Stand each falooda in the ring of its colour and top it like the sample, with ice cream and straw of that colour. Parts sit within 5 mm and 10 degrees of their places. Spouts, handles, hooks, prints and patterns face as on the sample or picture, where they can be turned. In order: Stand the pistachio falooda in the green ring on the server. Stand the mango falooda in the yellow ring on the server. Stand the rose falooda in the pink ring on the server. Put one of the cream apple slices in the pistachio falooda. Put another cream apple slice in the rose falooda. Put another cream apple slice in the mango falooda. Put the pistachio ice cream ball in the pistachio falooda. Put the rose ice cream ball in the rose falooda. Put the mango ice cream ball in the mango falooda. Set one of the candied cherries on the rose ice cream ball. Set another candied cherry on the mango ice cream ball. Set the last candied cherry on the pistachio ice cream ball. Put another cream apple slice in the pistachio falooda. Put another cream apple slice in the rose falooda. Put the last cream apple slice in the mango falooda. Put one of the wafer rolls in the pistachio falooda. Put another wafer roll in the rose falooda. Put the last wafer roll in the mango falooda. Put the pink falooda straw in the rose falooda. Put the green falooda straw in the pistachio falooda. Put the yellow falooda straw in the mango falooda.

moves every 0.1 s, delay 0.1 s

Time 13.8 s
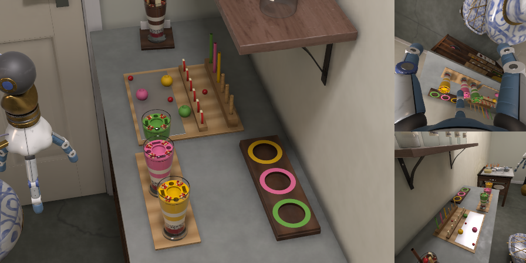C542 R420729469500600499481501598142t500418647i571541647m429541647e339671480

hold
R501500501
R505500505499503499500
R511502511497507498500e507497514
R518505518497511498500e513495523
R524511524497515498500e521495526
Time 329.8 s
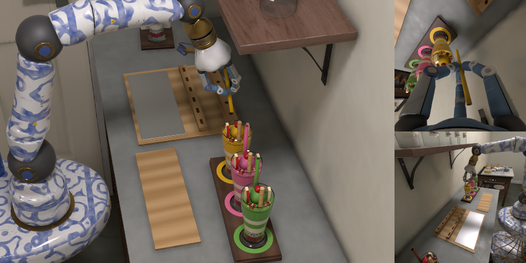C542 R519741553539592501584464542004t500490646i510506646m493504646e418685524

R503502486499501501500
R502510495499501502500
R502515499499500503500
R501512500i493496496m506498497
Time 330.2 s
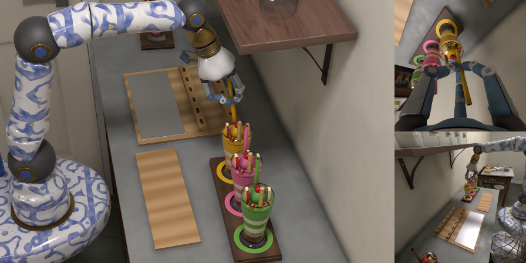C542 R520742545537593500585466541004t500490646i510506646m493504646e418685523

R501507501
hold
hold
hold
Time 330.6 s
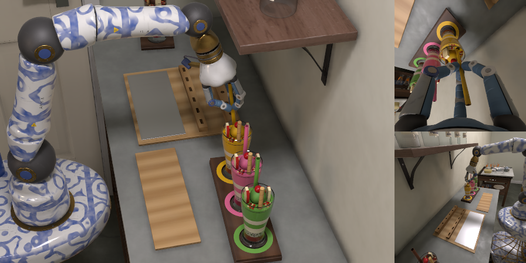C542 R520745545536593500585468542004t500490646i510506646m493504646e420686523

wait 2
R500500501
hold
R501500501
R501500501
R500500501
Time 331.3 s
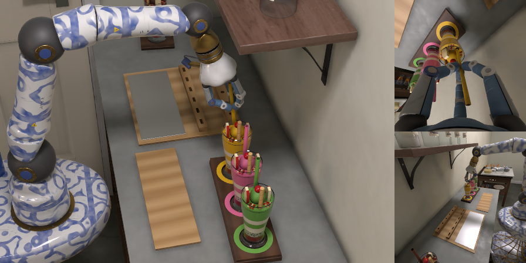C542 R521745546536593500585468541004t500490646i510506646m493504646e420686523

hold
hold
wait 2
R500500499501500501500
R500501499502500501500
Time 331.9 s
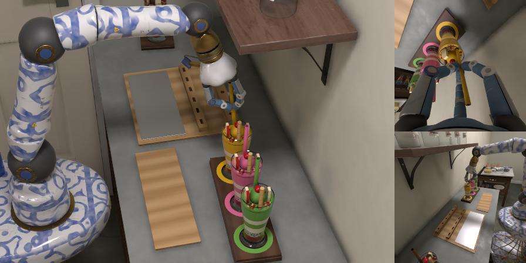C542 R521746546536593500585468541004t500490646i510506646m493504646e420686523

R501501498
R501501499501500500500
R500502499501500500500
R500503499501500500500
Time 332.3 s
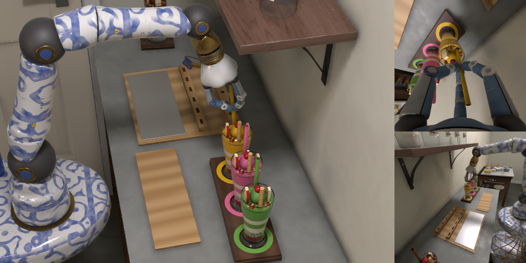C542 R521746546535594502585468541004t500490646i510506646m493504646e421686523

R500504500
R500504500
R500503500
hold
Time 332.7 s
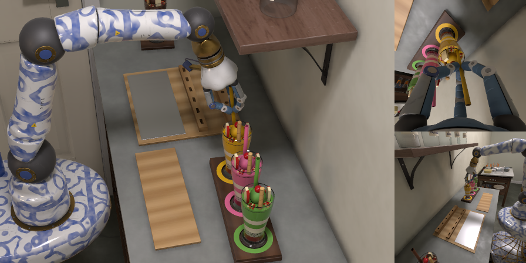C542 R521748546535594502585467540004t500490646i510506646m493504646e420686523

hold
hold
R500500500
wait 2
R502503500500500502500
R503507500499500504500
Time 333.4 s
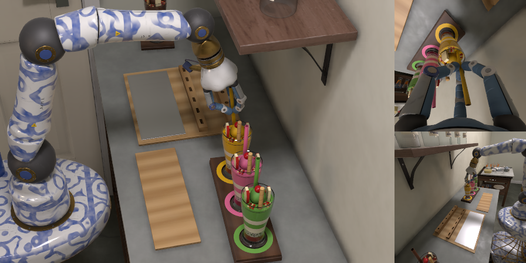C542 R521748546534594502585468540004t500490646i510506646m493504646e420686523

R504509501499500505500
R504509501499500506500
R504510501499500506500
R503508501499500505500
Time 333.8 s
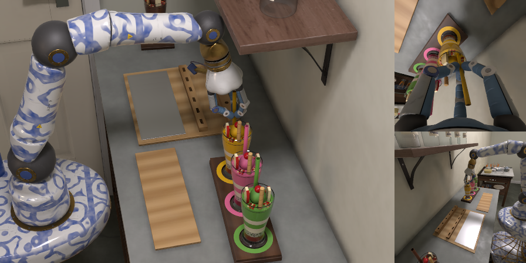C542 R522752546528596501588474541004t500490646i510506646m493504646e427687523

R501504500
hold
hold
hold
R500500500t500502499i497498498m503499499
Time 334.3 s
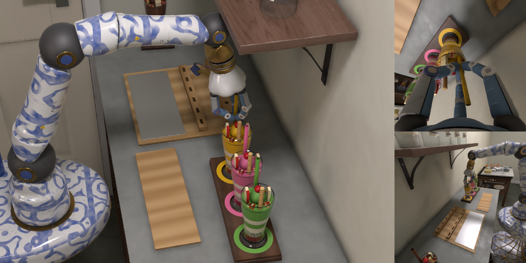C542 R523754546523597500589479541004t500490646i510506646m493504646e430689523

R500501500t500499500i499500500m501500500
Ri501500500m499501500
Rt500498500i501501500m499501500
Rt500498500i502501500m498501500
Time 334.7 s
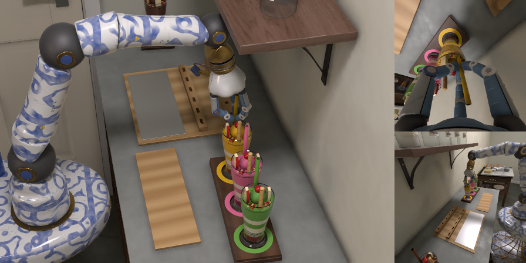C542 R523754546523597500589479541006t500489646i511506646m492504646e430689523

Rt500497500i502501500m497501500
Rt500495500i505503500m494504500
Rt500499500i501500500m497502500
R499495500500500498500t500495500i505503500m494504500
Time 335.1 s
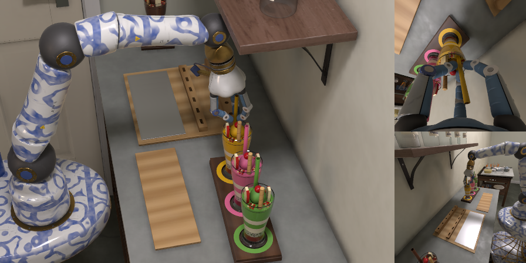C542 R523754546523597500589479541014t500484646i514508646m488507646e430689523

R498488499501500495500t500495500m495503500
R491485496501500494500m495503500
R483488492501500496500
R477496487501500498500
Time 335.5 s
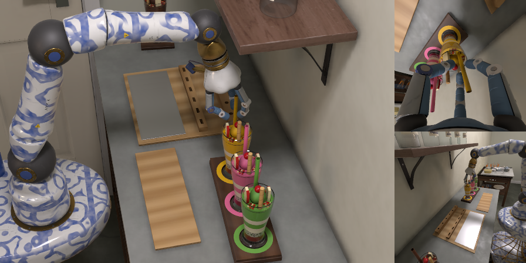C542 R521750545529596501587473541024t500480646i518510646m483510646e425687523

R474504480501501499500
R475518472502503499500
R480534464503506500500
R486545461503509501500
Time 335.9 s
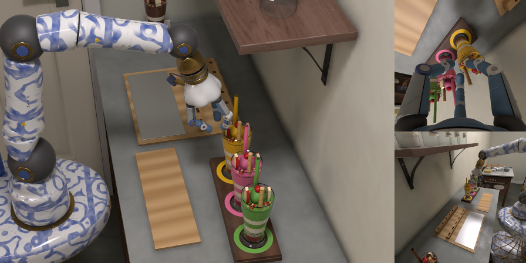C542 R510755535532595503587469537026t500479646i518510646m482510646e411684523

R491550463504510500500
R494553466504510500500
R496554468504509499500
R497549472503507499500
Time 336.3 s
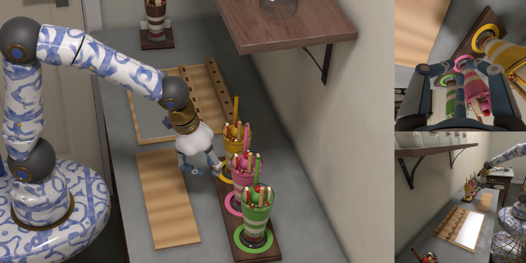C542 R506777519533594504592467522026t500479646i518510646m482510646e411684521

R498541477502505500500
R502530486
R505520493500501500500
R504511498
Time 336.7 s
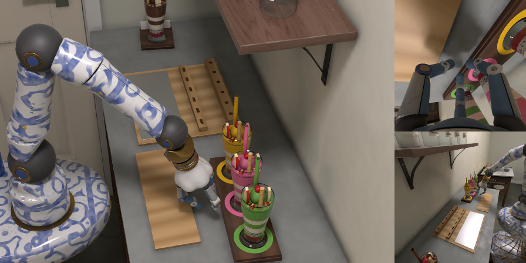C542 R506794510533594505593466516026t500479646i518510646m482510646e420686517

R503504500
R501501501
hold
hold
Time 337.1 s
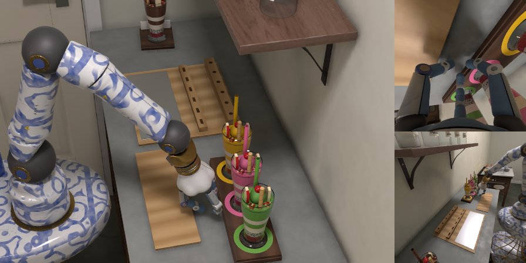C542 R507796510533594505593466516026t500479646i518510646m482510646e423686516

R504502501e504501496
R507504501t500504500i496498500m504498500e508502495
R507504501e508502497
R506503502499500500500t500504500m504498500e506502498
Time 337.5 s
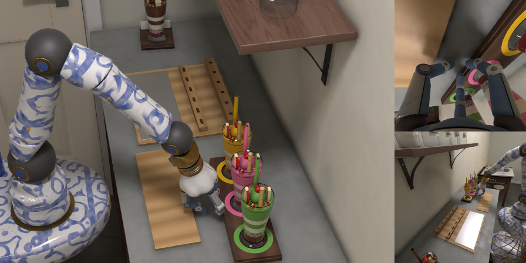C542 R509797510533594505593466516025t500480646i518510646m482510646e425687515

R505502501m502499500e505502499
R505501500t500505498i494496497m507496497
R505500501t500501500i499500500m501499500
R506500501t500503499i496498498m505498498
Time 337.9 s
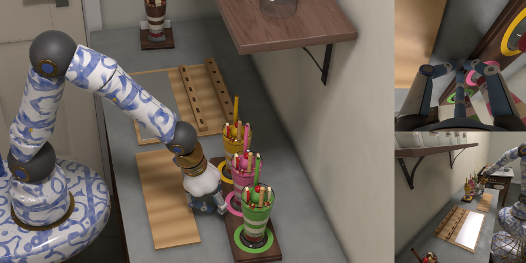C542 R511798511533594504593467516012t500486645i512507645m488506645e427688514

R507499502t500508497i490495495m510495495
R509500503t500513493i484492490m517492490
R510500503t500510495i487495493m513494493
R510500502500499500500t500495503i506506505m493506505
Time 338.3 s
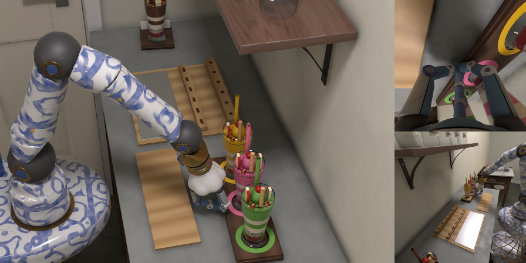C542 R514798512533594504593467516000t500491643i506501641m494500642e429688514

R512500502
R514501503t500496502i508509506m491509506
R514502503i509510506m490511506
R512502503i510511507m489512507
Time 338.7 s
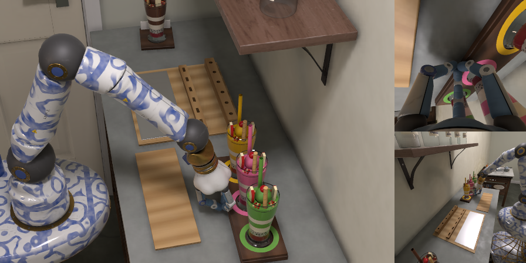C542 R517798512533594504593467517004t500485646i507498642m493498642e432689514

R511502503i511513508m488514507
R508502502t500501500i513514508m487515508
R506502502i513516508m487516508
Ri514517508m486517508
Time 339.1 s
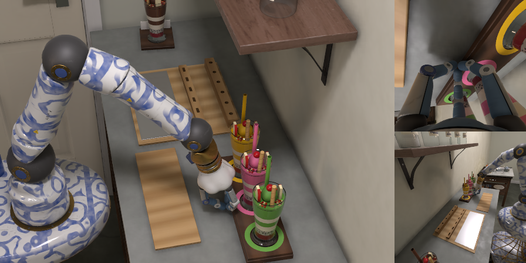C542 R519797513533594504593467517006t500485646i509499643m491499643e433690514

Ri514518507m486518507
Ri513518506m487518506
Ri513518506m488518506
Ri513518506m488518506
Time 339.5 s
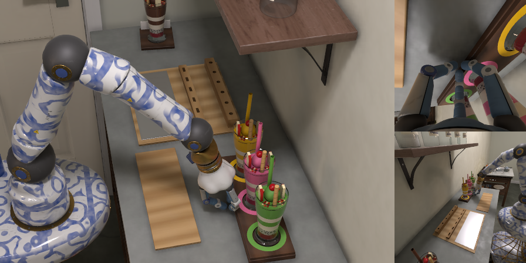C542 R519798513533594504593467517010t500486646i511505646m489505646e434690514

hold
Rm487515505
Ri513514505
Rm486514505
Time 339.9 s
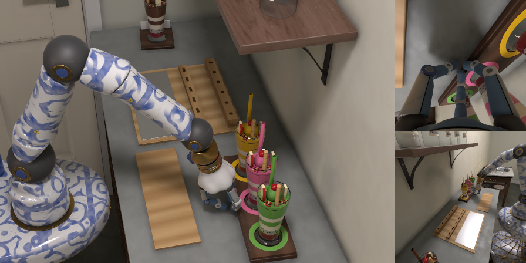C542 R519798513532594504593467517013t500486647i511509647m489509647e434690514

Ri514513505m486513505
Ri514512505
Rm486512504
Ri513511504m486511504
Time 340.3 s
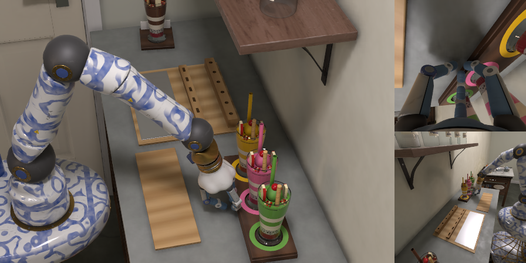C542 R519798513533594504593467517014t500486647i512510647m488509647e434690514

hold
Ri513510504m488510504
Ri512509504
Rm489509504
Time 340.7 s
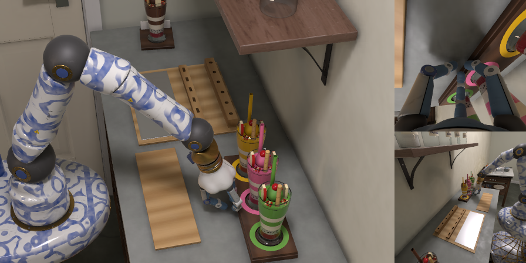C542 R520798513533594504593467517016t500486647i514510647m486510647e434690514

Ri511508504m490508504
Ri511507504
Rm491508504
Ri510507504m491507504
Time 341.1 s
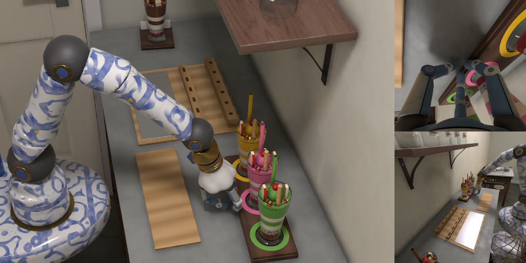C542 R520798513533594504593467517017t500486647i515509647m485509647e434690514

Ri509506504
Rm492506504
Ri508505504
Ri507505503m493506503
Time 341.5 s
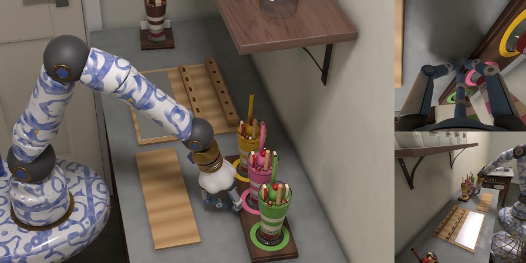C542 R520798513533594504593467517017t500486647i515509648m485509648e434690514

Ri506505503m493505503
Rm494505503
Ri505504502
Rm495504503
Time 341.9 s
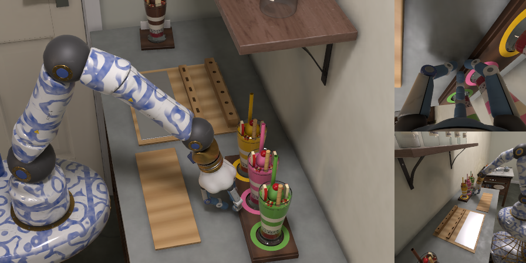C542 R520797513533594504593467517017t500486647i515509648m485509648e434690514

Ri504504502m495504502
R502502500i503504501
Ri503503501m496504502
Ri502503501m496503502
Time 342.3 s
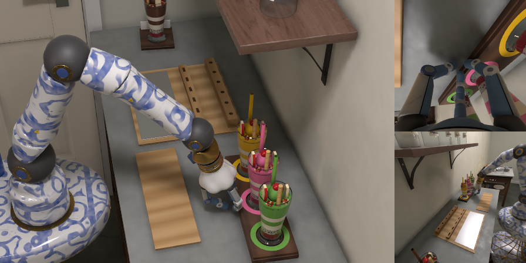C542 R520797513533594504593467517017t500486647i515509648m486509648e434690514

hold
Ri501503500m497503501
Ri500502500
Rm497502501
